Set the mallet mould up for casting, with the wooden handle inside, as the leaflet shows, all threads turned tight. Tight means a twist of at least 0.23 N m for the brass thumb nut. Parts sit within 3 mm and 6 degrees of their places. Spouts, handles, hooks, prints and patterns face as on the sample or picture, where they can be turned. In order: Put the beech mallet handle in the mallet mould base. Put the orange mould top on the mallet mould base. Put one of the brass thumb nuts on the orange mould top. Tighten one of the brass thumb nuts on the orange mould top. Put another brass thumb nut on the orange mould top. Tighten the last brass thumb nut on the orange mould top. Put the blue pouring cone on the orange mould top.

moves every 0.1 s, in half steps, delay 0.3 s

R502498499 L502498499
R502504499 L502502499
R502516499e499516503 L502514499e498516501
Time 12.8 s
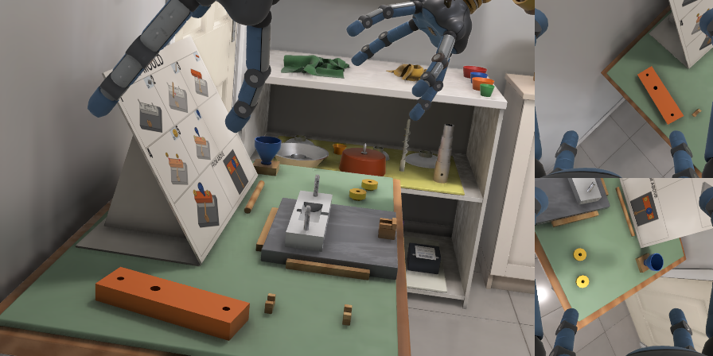C519 R560554574433571478465495593196t500390679i609500679m500609679r391500679e667515505 L473529437448573545531467589195t500610679i610500679m500390679r390500679e607515403

R503530501e499534503 L502530499e498534501
R503542501e499542503 L502544499e500542500
R502548499e501540502 L502548499e502540499
R502544499e501540502 L502542499e500540500
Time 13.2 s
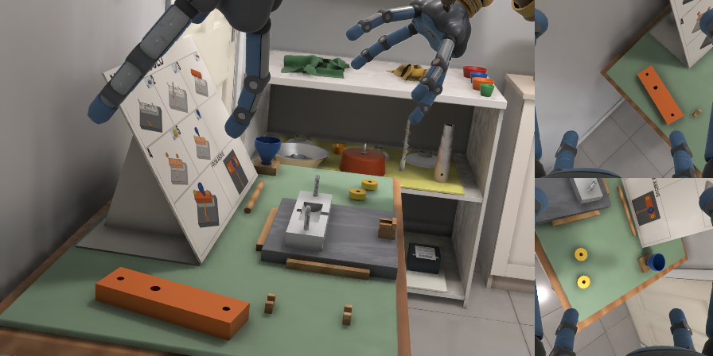C519 R560558574433571478465495593196t500390679i609500679m500609679r391500679e667518505 L473533437448573544531467589195t500610679i610500679m500390679r390500679e607518403

R502540499e499540503 L502538499e498540501
R502538499e499540503 L504538499e498540501
R502538499e499540503 L504538499e498540501
R502536499e499540503 L502538499e497540499
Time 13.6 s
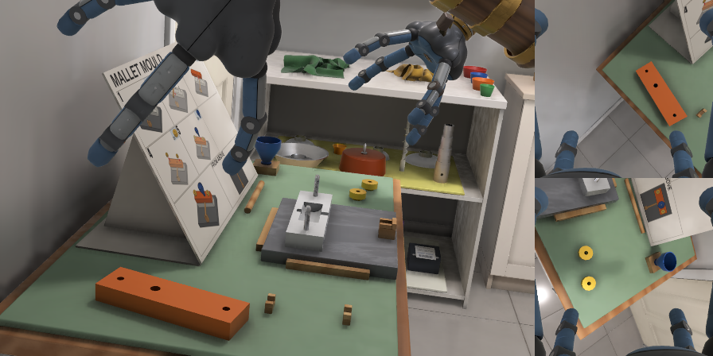C519 R560569574433571478465495593196t500390679i609500679m500609679r391500679e667527505 L473543437448573545531467589195t500610679i610500679m500390679r390500679e608527403

R502536499e499540503 L502536499e496540500
R502528499e499540503 L503528501e494540500
R503514501e499528503 L501514497e494528500
hold
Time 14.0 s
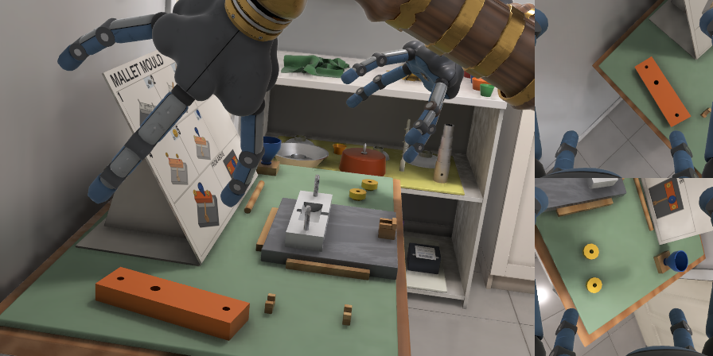C519 R560576574433571478465495593196t500390679i609500679m500609679r391500679e667534505 L473551437448573545531467589195t500610679i610500679m500390679r390500679e608534403

R502498499
hold
hold
Rt500503500i498500500m500498500r502500500
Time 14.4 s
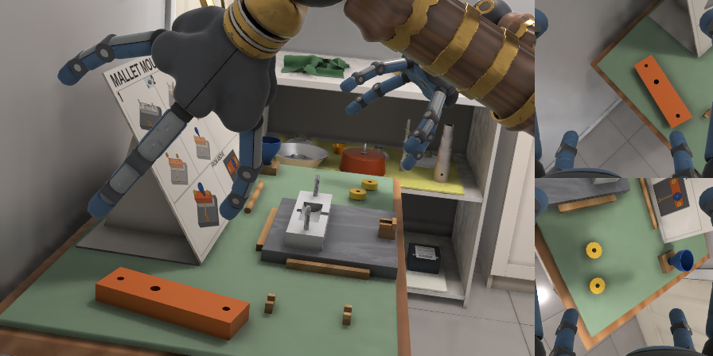C519 R560579574433571478465495594196t500390679i609500679m500609679r391500679e667540505 L473554436448573545531467589195t500610679i610500679m500390679r390500679e607540403

Rt500507502i490500503m500490503r510500503
Rt500528508i482500505m500482505r518500505
Rt500528507i482500505m500482505r518500505
Rt500528505i482500503m500482503r518500503
Rt500529502i482500503m500482503r518500503
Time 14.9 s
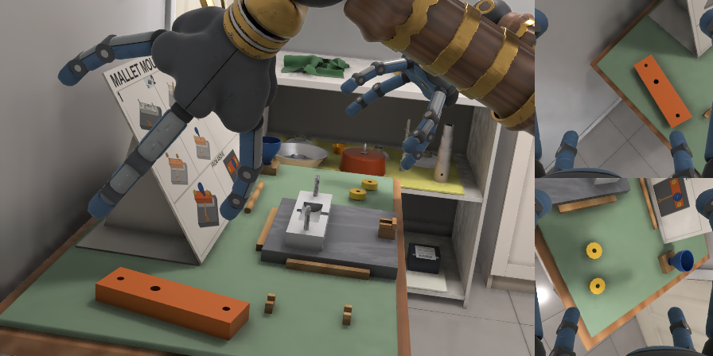C519 R560579574433571478465495593180t500401682i601500682m500601682r399500682e667540505 L473554436448573545531467589195t500610679i610500679m500390679r390500679e607540403

Rt500529500i482500502m500482502r518500502
Rt500528498i482500501m500482501r518500501
Rt500525495i482500500m500482500r518500500
Rt500521494i482500499m500482499r518500499
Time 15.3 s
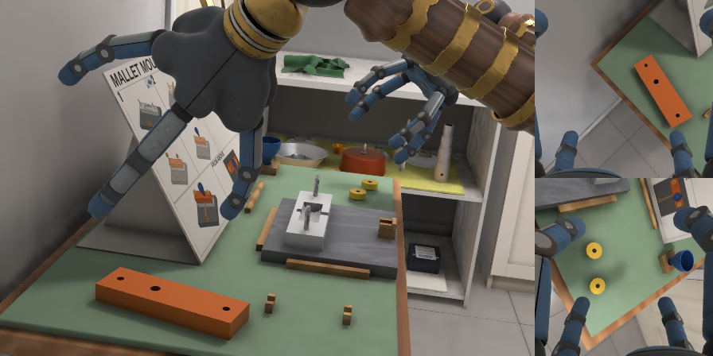C519 R560579574433571478465495593126t500436688i581500685m500581685r419500685e667540505 L473554436448573545531467589195t500610679i610500679m500390679r390500679e607540403

Rt500515493i482500498m500482498r518500498
Rt500508496i482500497m500482497r518500497
Ri482500496m500482496r518500496
Ri484500497m500484497r516500497
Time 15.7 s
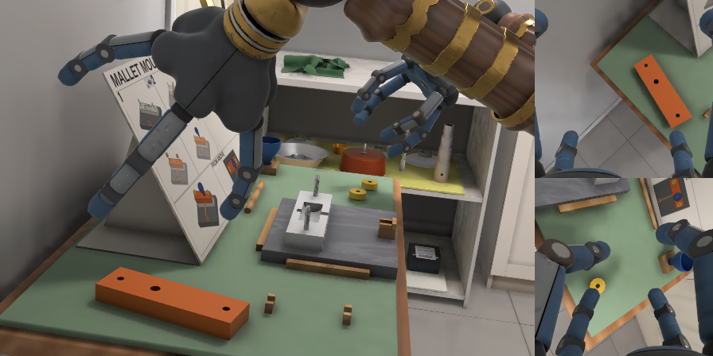C519 R560579574433571478465495593067t500470681i556500685m500556685r444500685e667540505 L473554436448573545531467589195t500610679i610500679m500390679r390500679e607540403

R504498499i486500497m500486497r514500497
Ri487500497m500487497r513500497
hold
hold
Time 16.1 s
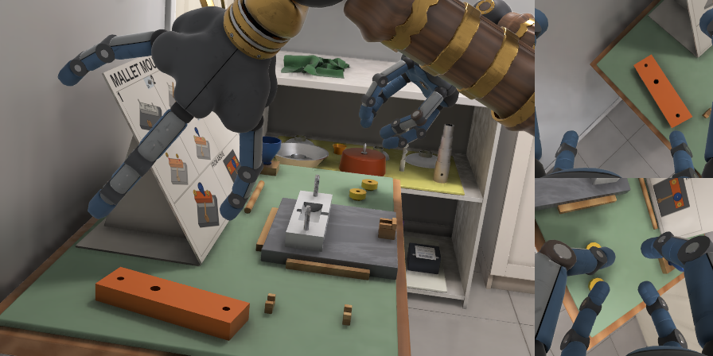C519 R560579574433571478465495593044t500473679i536500681m500536681r464500681e667540505 L473554436448573545531467589195t500610679i610500679m500390679r390500679e607540403

hold
R495500498 Lt500497500i497500500m500503500r503500500
R483502496497500503500 Lt500492500i491500500m500509500r509500500
R458502493494500507500 Lt500488500i488500500m500512500r512500500
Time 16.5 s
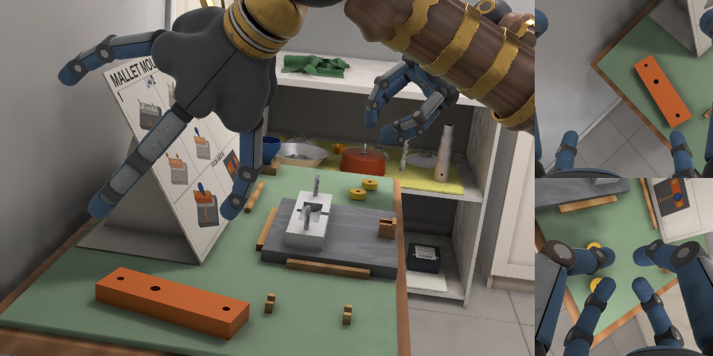C519 R560579574433571478465495593036t500473679i528500679m500528679r472500679e667540505 L473554436448573545531467589195t500610679i610500679m500390679r390500679e607540403

R431502489490500508500 Lt500490500i489500500m500511500r511500500
R410502486488498507500 Lt500492500i489500500m500511500r511500500
R399504485489498504500 Lt500495500i489500500m500511500r511500500
R395512480493496499500 L503498501t500495500i489500500m500511500r511500500
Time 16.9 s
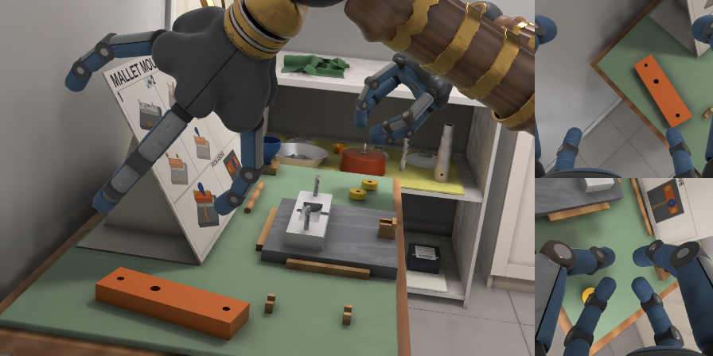C519 R550580572430567475465498594035t500473679i527500679m500527679r473500679e665540510 L473554436448573545531467589175t500598679i597500679m500403679r403500679e607540403

R396518473499492492500 Lt500494500i489500500m500511500r511500500
R403526468510490483500 Lt500492500i489500500m500511500r511500500
R413532461521490477500 Lt500492500i496500500m500504500r504500500
R432536458529488471500 Lt500491500i495500500m500505500r505500500
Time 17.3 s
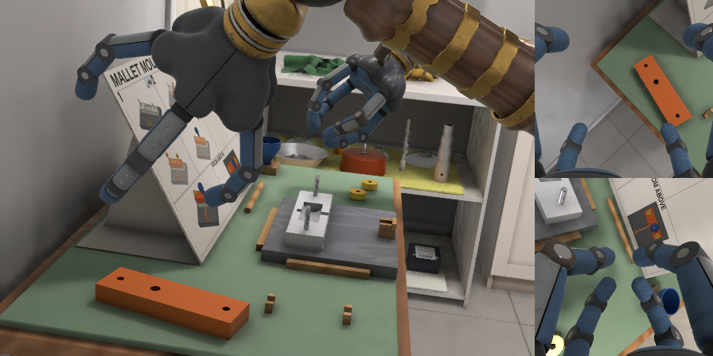C519 R530582569432566469462504592035t500473679i527500679m500527679r473500679e660539521 L473554437448573544531468589157t500591679i586500679m500414679r414500679e607540403

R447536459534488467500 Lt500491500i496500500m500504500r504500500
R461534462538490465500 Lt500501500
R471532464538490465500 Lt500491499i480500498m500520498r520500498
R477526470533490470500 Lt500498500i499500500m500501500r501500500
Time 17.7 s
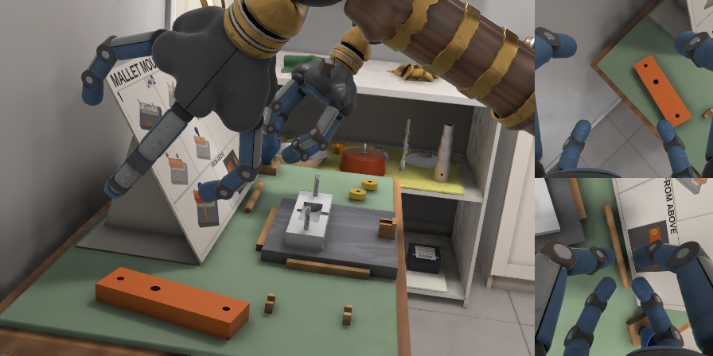C519 R513591561449583476454498589035t500473679i527500679m500527679r473500679e646535535 L473554437448573544531468589139t500581679i578500679m500422679r422500679e607540403

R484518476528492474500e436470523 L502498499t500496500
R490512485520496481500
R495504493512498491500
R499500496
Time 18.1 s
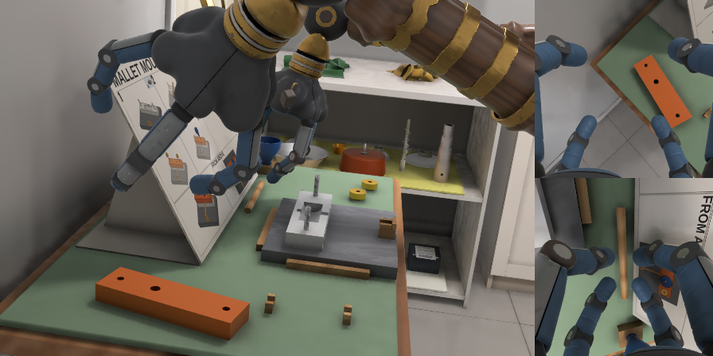C519 R507599554475597499444487582035t500473679i527500679m500527679r473500679e628528542 L473554437448573544531468589126t500575679i571500679m500429679r429500679e607540403

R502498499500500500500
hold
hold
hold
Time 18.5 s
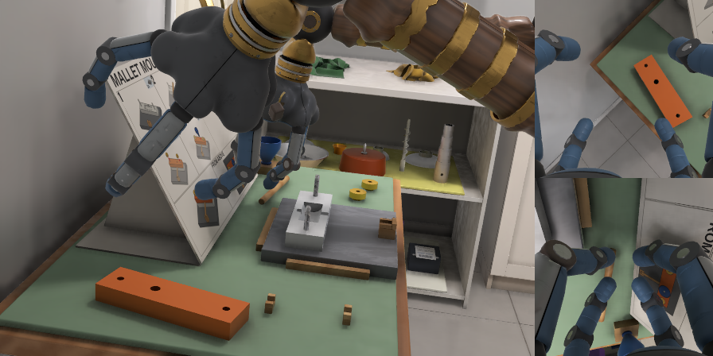C519 R506600553479598504443485581035t500473679i527500679m500527679r473500679e625527543 L473554436448573545531467589129t500575679i574500679m500426679r426500679e607540403

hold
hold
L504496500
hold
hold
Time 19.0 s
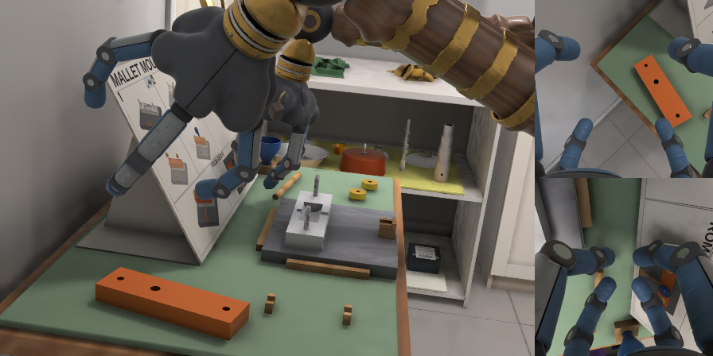C519 R506600553479598503443485581035t500473679i527500679m500527679r473500679e625527543 L473554436448573545531467589129t500575679i574500679m500426679r426500679e607540403

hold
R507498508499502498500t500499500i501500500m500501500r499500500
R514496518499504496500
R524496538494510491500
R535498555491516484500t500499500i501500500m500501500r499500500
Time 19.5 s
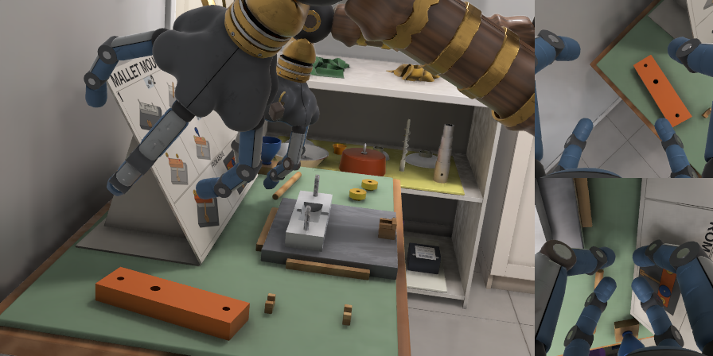C519 R506600553479598503443485581035t500473679i527500679m500527679r473500679e625527543 L473554437448573545531467589129t500575679i574500679m500426679r426500679e608540403

R539500560494518479500
R541504553496518478500
R532502541500514483500
R520498524500506489500
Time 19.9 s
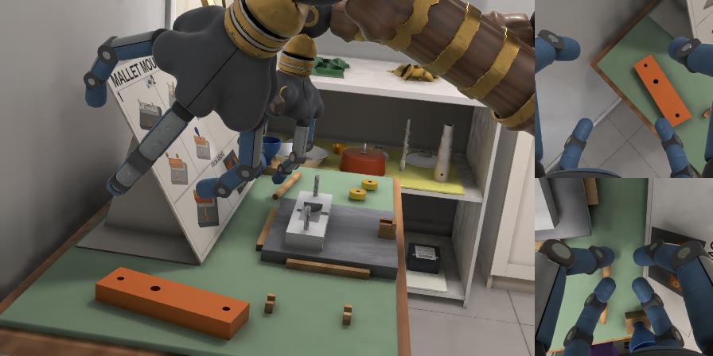C519 R512599563488599501450494586038t500471679i528500679m500528679r472500679e623524547 L473554437448573545531467589129t500575679i574500679m500426679r426500679e608540403

R511496511
R505498502501500497500
hold
R502498499
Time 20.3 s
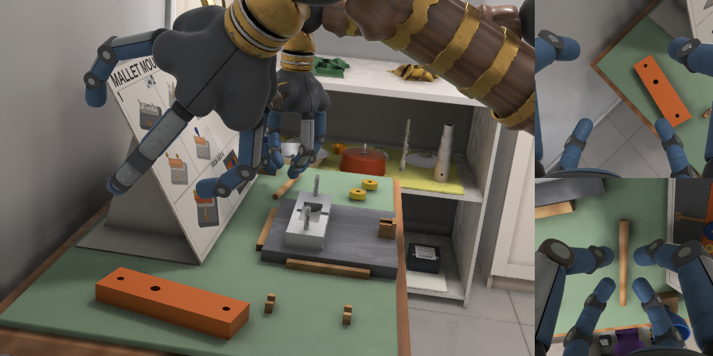C519 R518600570499600500457500590038t500471679i529500679m500529679r471500679e621522550 L473554437448573545531467589129t500575679i574500679m500426679r426500679e608540403

hold
R502504499
R500508500
R500516500500502500500
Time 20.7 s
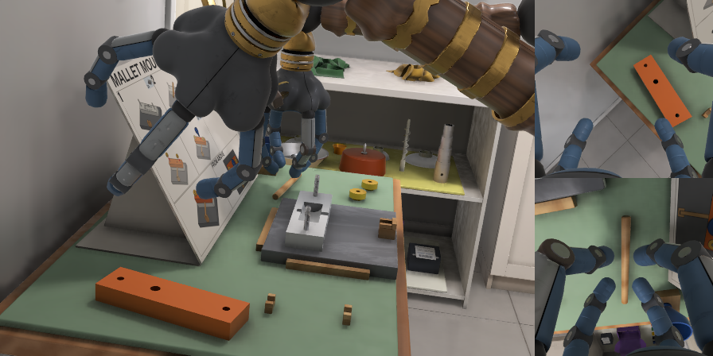C519 R518600571500600500457500590038t500471679i529500679m500529679r471500679e620522550 L473554437448573545531467589129t500575679i574500679m500426679r426500679e608540403

R500524500
R500526500
R502524499
R502522499
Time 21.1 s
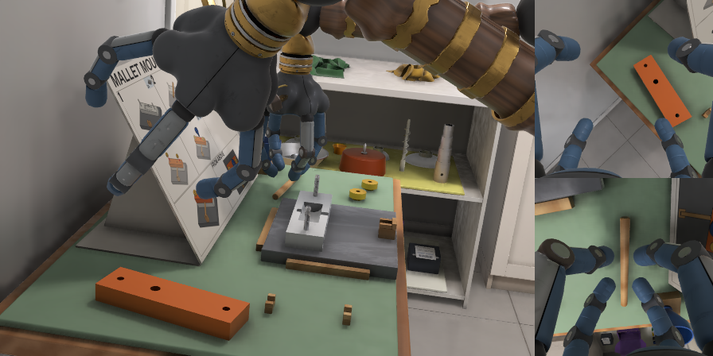C519 R518602571500600500457500590038t500471679i529500679m500529679r471500679e620522550 L473554437448573545531467589129t500575679i574500679m500426679r426500679e608540403

R503518501
R503510501
R502504499
hold
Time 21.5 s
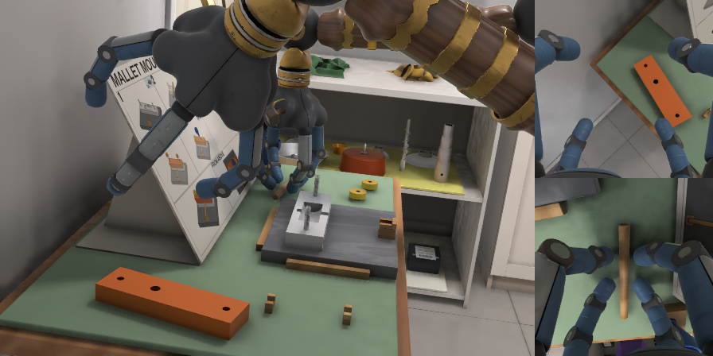C519 R518609571501600500457500590038t500471679i529500679m500529679r471500679e618521549 L473554437448573545531467589129t500575679i574500679m500426679r426500679e608540403

hold
Rt500503500i497500500m500497500r503500500
Rt500505500i495500500m500495500r505500500
Rt500506500
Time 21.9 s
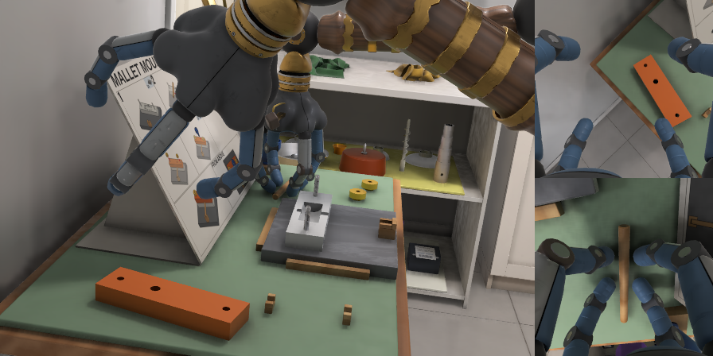C519 R518610571500600500457500590038t500471679i529500679m500529679r471500679e618521549 L473554437448573545531467589129t500575679i574500679m500426679r426500679e608540403

Rt500506500i495500500m500494500r506500500
Rt500507499i495500500m500495500r506500500
Rt500508499i495500500m500494500r506500500
Rt500508499i494500500m500494500r506500500
Rt500508499i494500500m500494500r506500500
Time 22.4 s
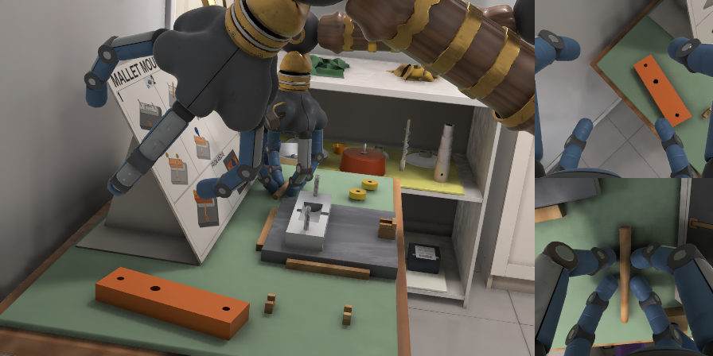C519 R518609570501600499457501590031t500474680i524500679m500524679r476500679e618521549 L474554436448573545531467589129t500575679i574500679m500426679r426500679e608540403

Rt500509498i494500499m500499499r501500499
Rt500504499i498500499m500497499r503501499
Rt500507496i492500495m499491495r510502495
Rt500511493i485499491m499483491r517501491
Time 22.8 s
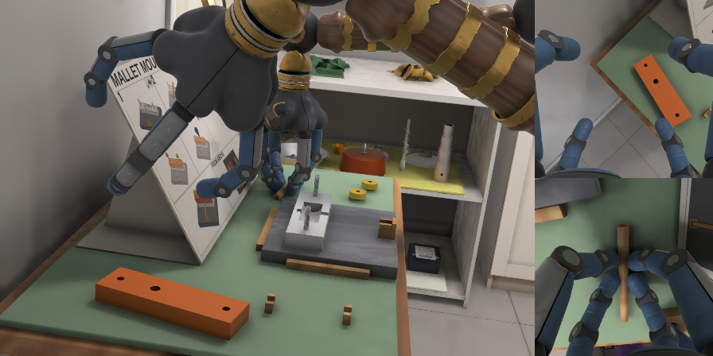C519 R518609570501600499457501590018t500480680i518500680m500518680r482499680e618521549 L473554436448573545531467589129t500575679i574500679m500426679r426500679e607540403

Rt500514492i481499489m499480489r521501488
Rt500509495i490498494m498488493r513502493
Rt500507497i493498497m497493497r510503495
Ri494497497
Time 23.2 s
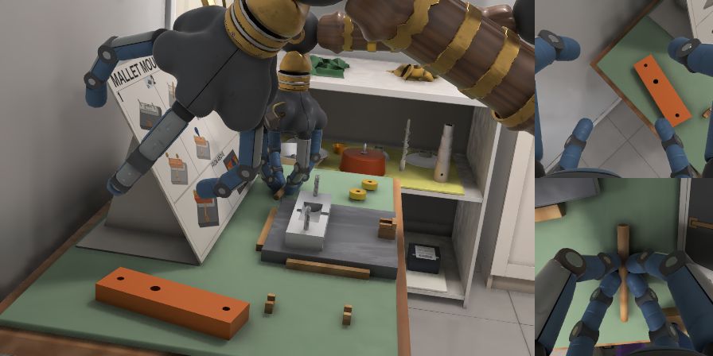C519 R518609571501600500457501590014t500482679i515501678m501516679r484499679e618521549 L473554436448573545531467589129t500575679i574500679m500426679r426500679e607540403

Rt500506497i495497498m496495497r508504496
hold
R503498501
R503490501
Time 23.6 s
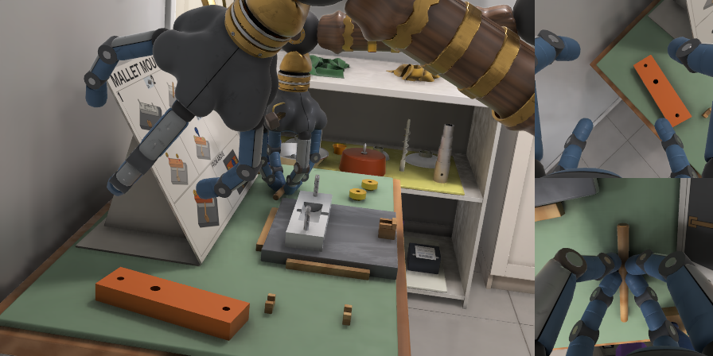C519 R518609571500600500457500590013t500482679i515501678m502515678r485498679e618521549 L473554437448573545531467589129t500575679i574500679m500426679r426500679e607540403

R502476499
R503458497500496500500i494496497m495494497e506496510
R512440487500480500500i494495497
R521430472500460500500t500504498r509504495
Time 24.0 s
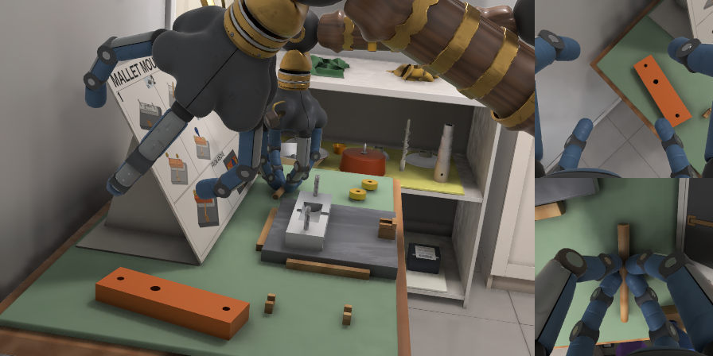C519 R518608571500600500457500590012t500483679i515501678m502515678r485499679e618521549 L473554437448573545531467589129t500575679i574500679m500426679r426500679e607540403

R531434453499444498500
R536440438499434498500t500504498i493496496m495493496r509504495
R540452428501430497500i492496496m495491496r510504495
R543462425501430497500t500506497i491499495m499490495r510501495
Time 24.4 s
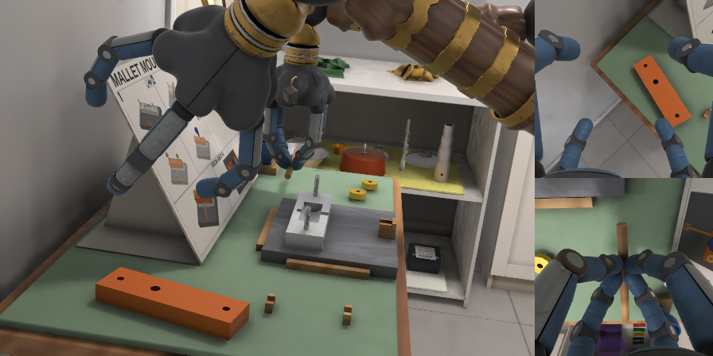C519 R521593565500600500434500575010t500485678i514501678m501515678r486499678e625525549 L473554437448573545531467589129t500575679i574500679m500426679r426500679e608540403

R543472420499430498500i490500494m499489494r512501494e529516486
R542480416499430498500t500507496i488500493m499488493r513501493
R542488416499432498500t500507496i487499493m498487493r513502493
R540496413499432498500t500508496i487498492m498486492r513502492
